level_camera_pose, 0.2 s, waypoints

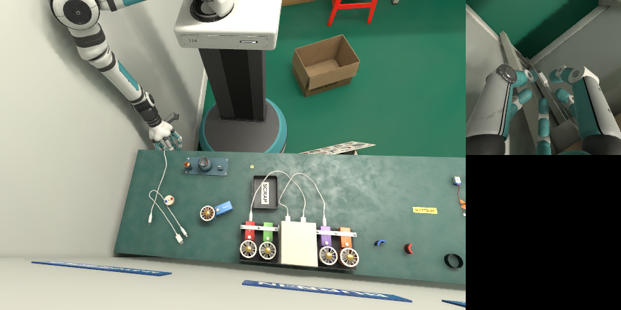R -401 979 447, 20 87 -44, -6 -44 -90, 40, tips 0 -28 147, 26 -8 146, 16 22 146, -16 23 147, -26 -8 146. Base. Camera 1681, -12 92 38, 99 13 0
R400745362520587456494456410040t500500500i500500500m500500500r500500500l500500500 B500500500

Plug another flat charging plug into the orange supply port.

R400748357522586454501452412040
